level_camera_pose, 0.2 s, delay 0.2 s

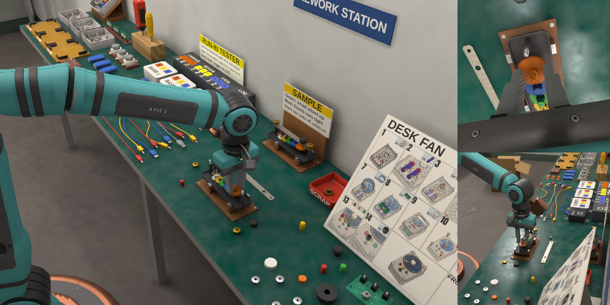R 17 769 881, 0 100 0, -82 0 -57, 25. Camera 1639, 0 60 80, 100 0 0
R504692470500600500418500443025

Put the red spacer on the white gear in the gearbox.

R503687471500600500418500443025
